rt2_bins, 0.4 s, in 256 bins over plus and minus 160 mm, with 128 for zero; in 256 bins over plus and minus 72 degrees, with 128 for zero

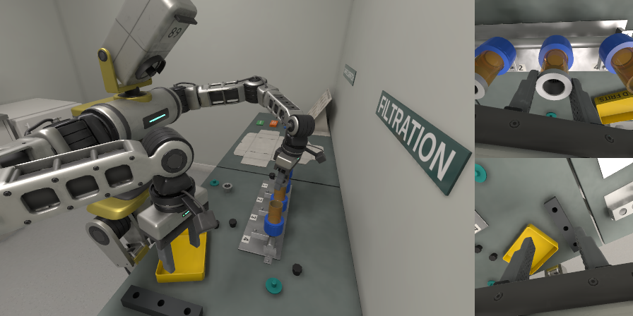R 351 -290 243, 0 0 -100, -25 -97 0, 55. L 483 100 181, -17 5 -98, -25 -97 0, 43. Base. Camera 534 -531 594, -27 84 -46, 95 31 1

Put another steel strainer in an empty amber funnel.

0 128 128 128 128 128 128 127 128 128 128 128 128 128 121 128 128 128
